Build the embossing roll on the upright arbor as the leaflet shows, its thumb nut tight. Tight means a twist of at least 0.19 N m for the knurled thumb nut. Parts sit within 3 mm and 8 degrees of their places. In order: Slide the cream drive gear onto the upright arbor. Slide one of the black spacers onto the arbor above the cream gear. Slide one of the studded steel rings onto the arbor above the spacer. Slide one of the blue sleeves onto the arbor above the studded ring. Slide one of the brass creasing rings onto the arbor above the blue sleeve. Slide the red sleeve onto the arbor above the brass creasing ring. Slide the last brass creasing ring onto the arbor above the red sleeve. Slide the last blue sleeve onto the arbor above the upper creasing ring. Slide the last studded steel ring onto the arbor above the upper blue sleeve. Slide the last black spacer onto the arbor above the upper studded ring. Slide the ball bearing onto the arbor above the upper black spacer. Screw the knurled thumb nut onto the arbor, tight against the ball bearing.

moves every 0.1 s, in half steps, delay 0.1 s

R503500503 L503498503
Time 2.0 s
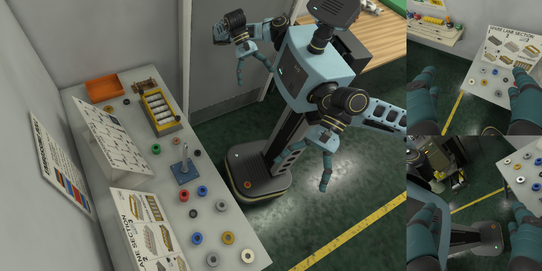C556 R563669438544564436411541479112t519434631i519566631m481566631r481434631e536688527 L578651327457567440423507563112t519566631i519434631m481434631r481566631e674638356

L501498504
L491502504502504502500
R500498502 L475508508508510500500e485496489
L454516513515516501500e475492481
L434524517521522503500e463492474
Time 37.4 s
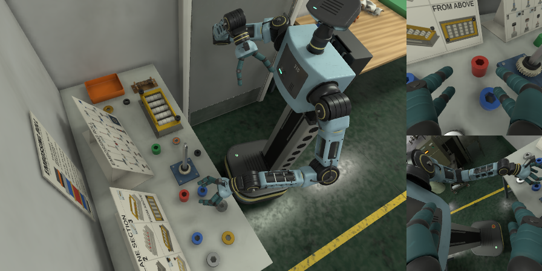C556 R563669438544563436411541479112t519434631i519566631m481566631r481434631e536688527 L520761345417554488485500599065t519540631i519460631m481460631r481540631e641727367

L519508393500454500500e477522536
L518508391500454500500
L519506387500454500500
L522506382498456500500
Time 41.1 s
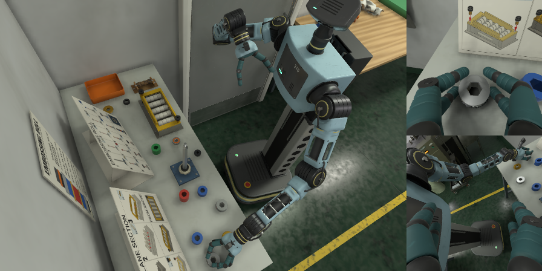C556 R563669438544564436411541479112t519434631i519566631m481566631r481434631e536688527 L531774286433554449440500580028t519523631i519479631m481468632r481532632e625723361

Lm500514499r500485498
Lm500515498r500484498
Lm500516497r500482497
L498498502m500517497r500481497
Lm500519496r500480496
Lm500520496r500479495
Lm500522495r500478494
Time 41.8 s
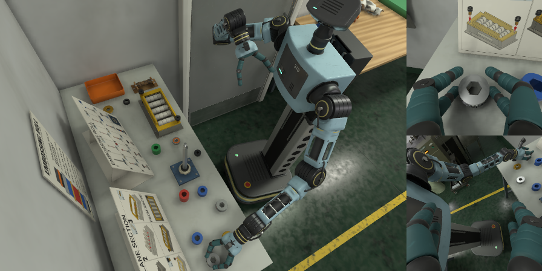C556 R563669438544564436411541479112t519434631i519566631m481566631r481434631e536688527 L531774286433554449440500580032t519524631i519476631m481469633r481531633e625723361

Lm500523494r500477494
Lm500524493r500476493
Lm500525493r500475492
L498486511t500505500i500495500m500521493r500479493
L495466524500502500500
L492438545500506500500r500479493
L487416567500512500500t500502500m500522493r500479493e535510510
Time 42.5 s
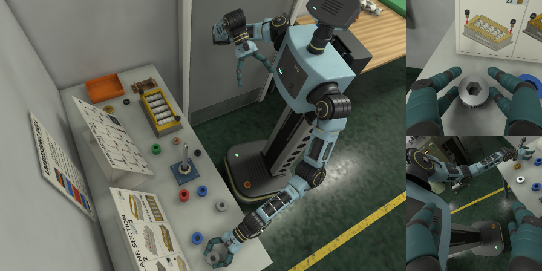C556 R563669437544564437411541479112t519434631i519566631m481566631r481434631e536688527 L530769290433555451441500581041t519529631i519472631m481468632r481531632e627725363

L482404582500514500500e535506508
L478402591500516502500i500499500e528504506
L474406594500518502500m500522493r500478493e520502506
L473408596500520502500e513500501
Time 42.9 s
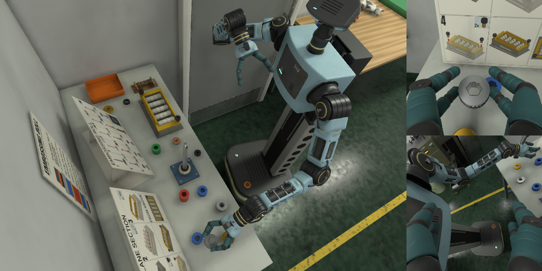C556 R563669438544564437411541479112t519434631i519566631m481566631r481434631e536688527 L526753305428555457448500586043t519529631i519471631m481469631r481531631e633726365

L473408598500522500500m500523493r500477493e505498497
L472408601498522500500e499496494
L472410603500524500500
L472412603500524502500m500524493
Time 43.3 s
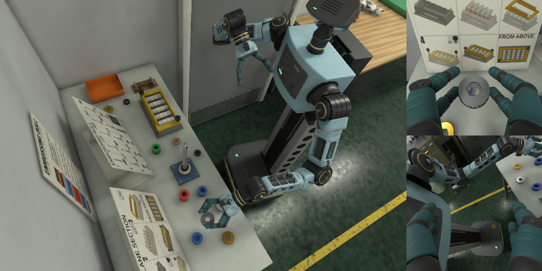C556 R563669438544564437411541479112t519434631i519566631m481566631r481434631e536688527 L521738322424555466460501591043t519530631i519471631m481469631r481531631e633726365

L470412603500524502500r500476493
L470414603500522502500
L469416606500524500500
L469418608500524500500m500525493r500475493e448490487
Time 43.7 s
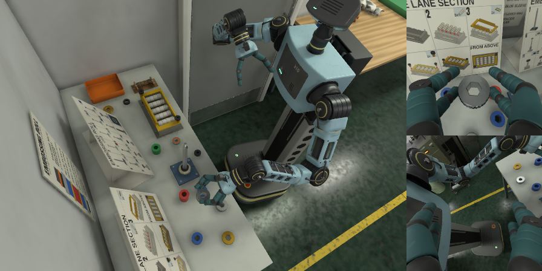C556 R563669438544564437411541479112t519434631i519566631m481566631r481434631e536688527 L515723341420555477472500596043t519530631i519470631m481469631r481531631e628725364

L467420608500524500500e440488489
L467422608500522500500e433486495
L464426611500520502500m500526493e425486505
L462432613500520502500r500474493
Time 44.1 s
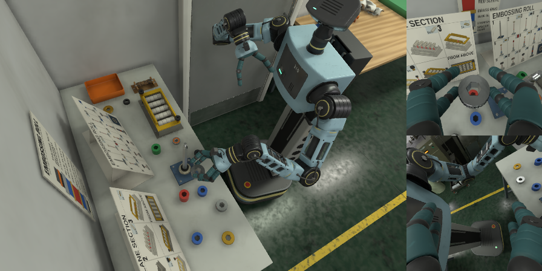C556 R563669438544564437411541479112t519434631i519566631m481566631r481434631e536688527 L508710360417555487485500599043t519530631i519470631m481469631r481531631e617723363

L458442614500518502500
L454456611500518500500m500527493
L454478593500514500500
L460504567500510500500r500473493
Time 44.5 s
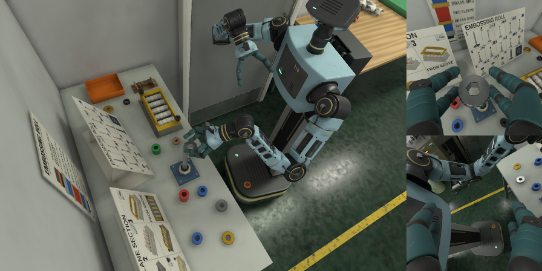C556 R563669438544564437411541479112t519434631i519566631m481566631r481434631e536688527 L500702379417555495495500600043t519530631i519470631m481469631r481531631e603721368

L474516537500506502500m500527492
L488514517
Lr500472492
hold
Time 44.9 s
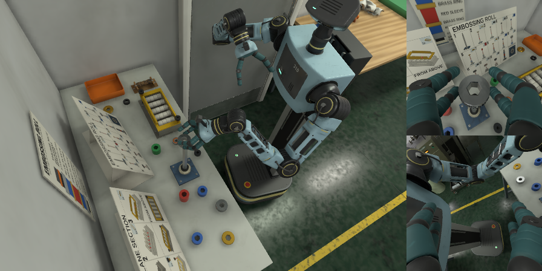C556 R563669438544563436411541479112t519434631i519566631m481566631r481434631e536688527 L496705384416555497497500600043t519530631i519470631m481469631r481531631e601721370

L504498501500502500500m500528492r500471492
Lr500471491
Lm500528491
Lr500471491
L504504499
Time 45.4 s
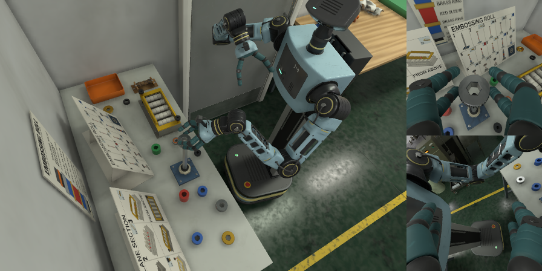C556 R563669438544563436411541479112t519434631i519566631m481566631r481434631e536688527 L496705384416555498498500600043t519530631i519470631m481469631r481531631e601721370

L508520500500502500500m500529491
L510532500r500470490
L508536500e526510496
L504534499
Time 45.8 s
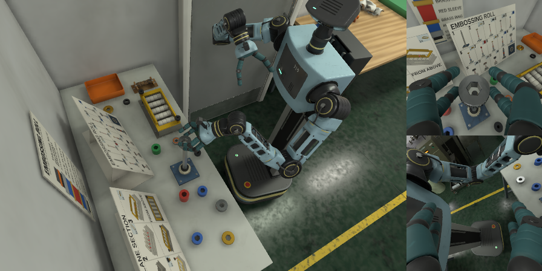C556 R563669438544563436411541479112t519434631i519566631m481566631r481434631e536688527 L497709384416555499499500600043t519530631i519470631m481469631r481531631e604723370

L502534500m500530490
L502540502r500469490
L503550503
L504572501r500469489
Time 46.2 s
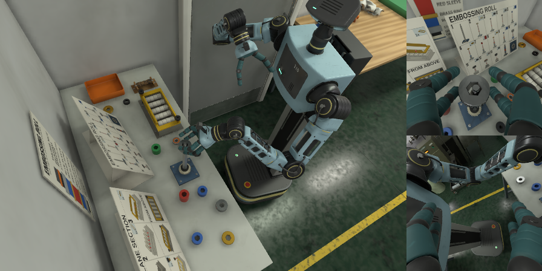C556 R563669438544563436411541479112t519434631i519566631m481566631r481434631e536688527 L497716384416554499499500600043t519530631i519470631m481470631r481531631e608725371

L502598500m500530490
L502614500r500468489e542520513
L502622500e540518513
L502622500e532514515
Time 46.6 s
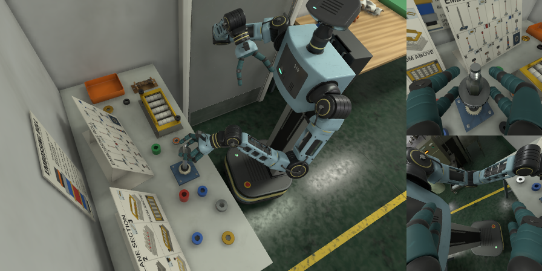C556 R563669438544563436411541479112t519434631i519566631m481566631r481434631e536688527 L497734384416555499499500600043t519530631i519470631m481470631r481531631e615729373

L502620500r500467488e525514519
L502606500m500530489e516510517
L502584500
L502552500r500466487
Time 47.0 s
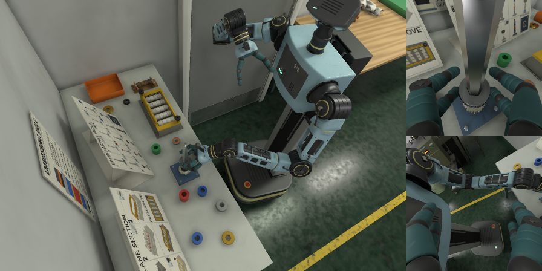C556 R563669438544563436411541479112t519434631i519566631m481566631r481434631e536688527 L497754384416555499499500600043t519530631i519470631m481470631r481532631e619731376

L502526500m500530489
hold
hold
Lm500531489r500465486
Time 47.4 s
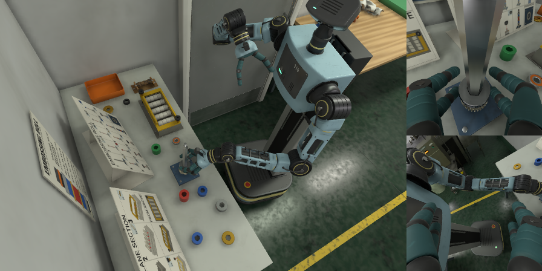C556 R563669438544563436411541479112t519434631i519566631m481566631r481434631e536688527 L497760384416555499499500600043t519530631i519470631m481470631r481532631e619731377

hold
Lt500510500i500490500m500522493r500473490
Lm500520494r500475491
Li500492500m500518494r500476492
Lm500517495r500477493
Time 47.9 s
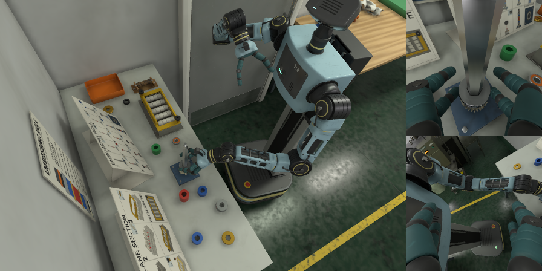C556 R563669438544563436411541479112t519434631i519566631m481566631r481434631e536688527 L497760384416555499499500600060t519539631i519462631m481469631r481532631e619731377

Lm500516496r500478493
Lm500514496r500480494
Lm500513497r500481494
Lm500512497r500483495
Lm500510498r500484496
Lm500509498r500485496
Lm500507499r500486497
Lm500506499r500488498
Lm500505499r500489498
Lm500504500r500491499
Lm500502500r500492499
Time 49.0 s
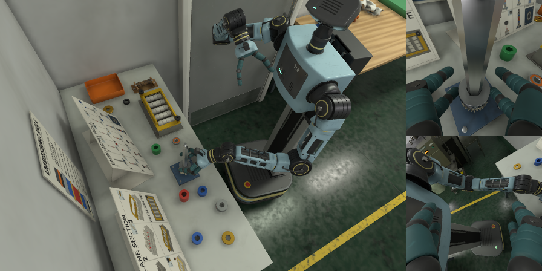C556 R563669438544563436411541479112t519434631i519566631m481566631r481434631e536688527 L497760384416555499499500600062t519539631i519461631m481468630r481532630e619731377

Lm500501500r500493499
Lm500500501r500494499
Lm500499500r500495500
Lm500498500r500497500
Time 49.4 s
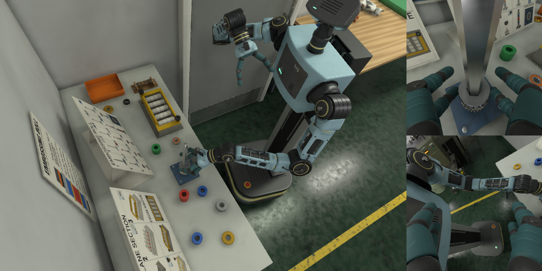C556 R563669438544563436411541479112t519434631i519566631m481566631r481434631e536688527 L497759384416555499499500600062t519539631i519461631m481467631r481532631e619731377

Lm500497500r500498500
Lm500496500r500499500
Lm500496500r500499500
Lm500496500r500501500
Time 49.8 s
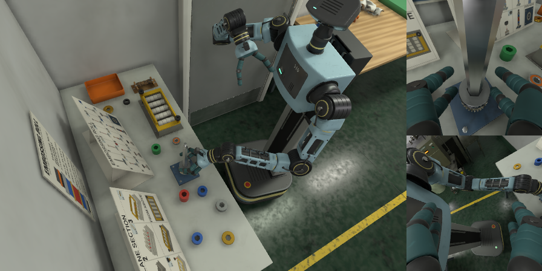C556 R563669438544563436411541479112t519434631i519566631m481566631r481434631e536688527 L497759384416555499499500600062t519539631i519461631m481463631r481534631e619731377

Lr500501500
L504498499r500502500
Lr500502500
Lr500503500
L502498502r500503500
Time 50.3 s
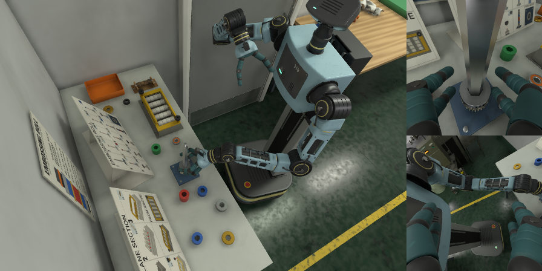C556 R563669438544563436411541479112t519434631i519566631m481566631r481434631e536688527 L497759384416555499499500600062t519539631i519461631m481461631r481537631e620731377

hold
Lr500502500
hold
L502498502
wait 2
L512496499500498502500
L531492499
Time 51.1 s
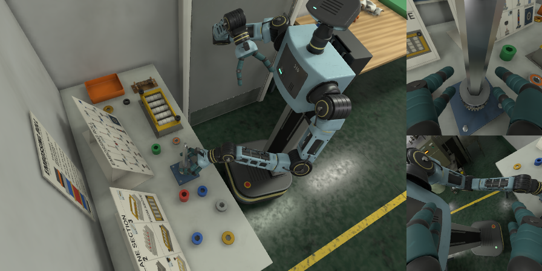C556 R563669438544563436411541479112t519434631i519566631m481566631r481434631e536688527 L498759384416554499499500600062t519539631i519461631m481461631r481539631e620731377

L555492491500494500500
L579496480500492500500
L587506460502488500500
L580518437500486500500e577490478
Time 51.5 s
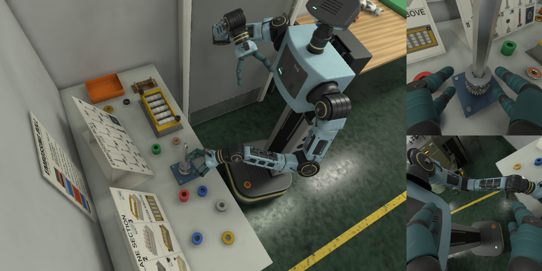C556 R563669438544563436411541479112t519434631i519566631m481566631r481434631e536688527 L510759380416554495494500600062t519539631i519461631m481461631r481539631e632732376

L561524416500486500500e559484470
L544524404500488500500e541480464
L530516409500490500500e525480468
L520508426500492500500e516482470
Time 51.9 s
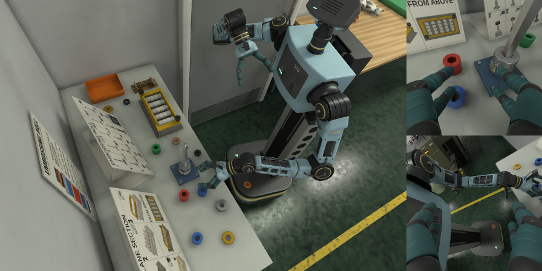C556 R563669438544563436411541479112t519434631i519566631m481566631r481434631e536688527 L519762364417554490487499599062t519539631i519461631m481461631r481539631e641728370

L514504452e508488480
L507500476e502494489
L503498493498498500500e500498498
hold
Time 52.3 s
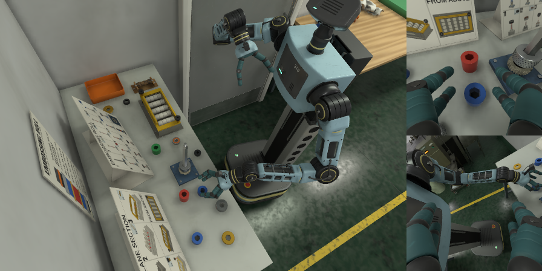C556 R563669438544563436411541479112t519434631i519566631m481566631r481434631e536688527 L520763358417554488485500599062t519539631i519461631m481461631r481539631e642727368

hold
hold
L497520505500508500500t500498500i500504500m500504500r500496500
L495540505500516500500t500490499i500515499m500515499r500485499
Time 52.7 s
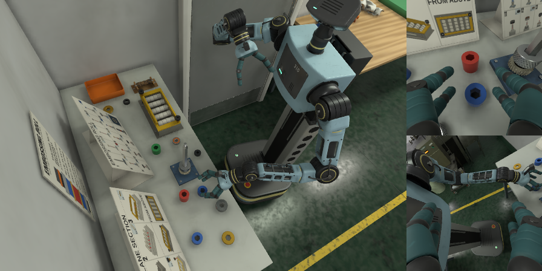C556 R563669438544563436411541479112t519434631i519566631m481566631r481434631e536688527 L520764358417554488486500599061t519539631i519462631m481461631r481538631e642726367

L495552503500518500500t500496500i500505500m500505500r500495500
L496548501500514500500t500488498i500517497m500517497r500483497
L498530500t500503500i500495500m500495500r500505500
L500514502r500507501
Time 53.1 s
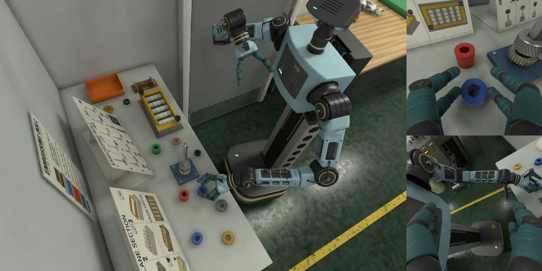C556 R563669438544564436411541479112t519434631i519566631m481566631r481434631e536688527 L519772359416554495495500600039t519529630i519474630m481471630r481529630e639724363

Lt500506501m500492501r500508501
Lm500496501
Lr500501500
Lt500495500i500505500m500505500r500495500
Lm500510500r500490500
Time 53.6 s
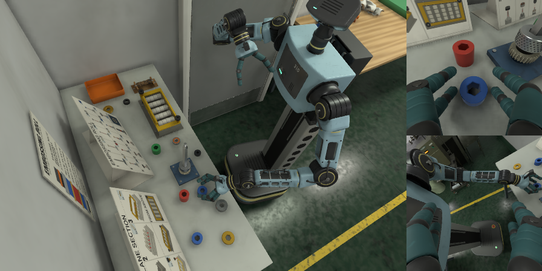C556 R563669438544563436411541479112t519434631i519566631m481566631r481434631e536688527 L519773359416554496495500600054t519535631i519465631m481464631r481536631e639724363

Lt500495500m500505500r500495500
Lt500495500i500505500m500505500r500495500
Lt500499500i500501500m500502499r500498499
Lt500497499i500505499m500507498r500493498
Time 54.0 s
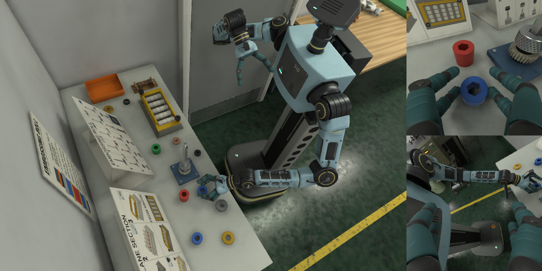C556 R563669438544563436411541479112t519434631i519566631m481566631r481434631e536688527 L519773359416554496495500600041t519529631i519471631m481470631r481530631e639724363

Lt500495498i500510498m500512497r500488497
Lt500492498i500514497m500516496r500484496
Lm500516496
Li500506498
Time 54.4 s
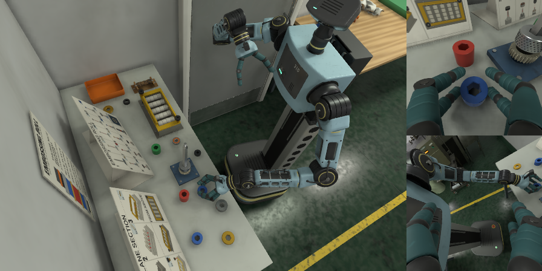C556 R563669438544563436411541479112t519434631i519566631m481566631r481434631e536688527 L519773359416554496495500600023t519522629i519483628m481472631r481528631e639724363

Lt500504502i500491502m500502500r500498500
Lm500503500r500497500
Li500491503
Lm500505500r500495500
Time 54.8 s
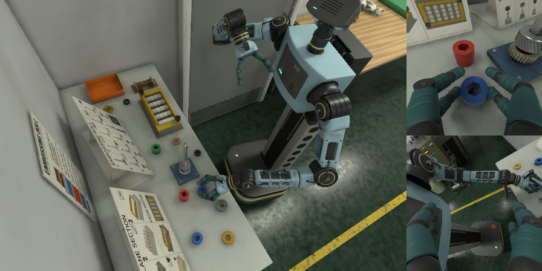C556 R563669438544564436411541479112t519434631i519566631m481566631r481434631e536688527 L519773359416554496495500600033t519525631i519476630m481471631r481529631e639724363

L502494502
L504474501m500506500r500494500
L509446504r500493500
L514416507500498500500m500507499
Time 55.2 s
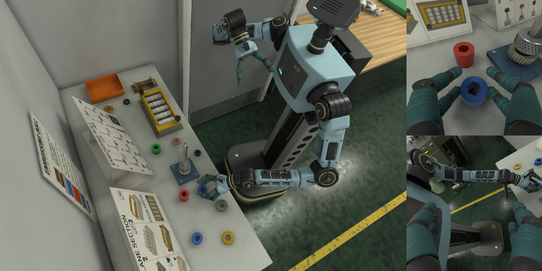C556 R563669438544563436411541479112t519434631i519566631m481566631r481434631e536688527 L519769359416554496495500600035t519526631i519474631m481471632r481529632e640724362

L518394514500494500500m500508499r500492499e522490489
L515380519500492500500m500508498
L512376526500488500500m500509498r500492498
L510376533500486500500r500491498
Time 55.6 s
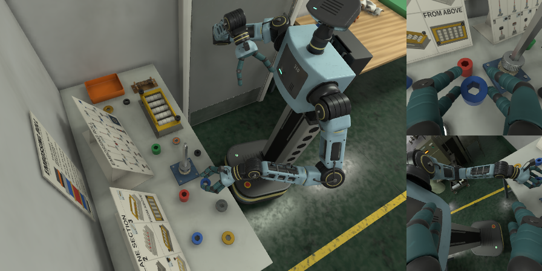C556 R563669438544563436411541479112t519434631i519566631m481566631r481434631e536688527 L522749362417555492490500600035t519526631i519474631m481471632r481529632e644722361

L505376538500486500500m500509498r500491497e473514514
L498378544500484500500m500510498r500490497e450516514
L486380548500484500500e423518514
L475384553500484500500m500511497r500489497e398518519
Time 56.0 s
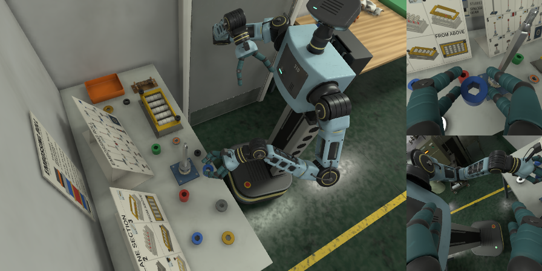C556 R563669438544564437411541479112t519434631i519566631m481566631r481434631e536688527 L521728369418555484481500598035t519526631i519474631m481471632r481528631e636725364

L463388556500484502500e376510524
L451396556500486502500m500512497
L439404555500488500500m500512497r500488497
L423420550500490500500
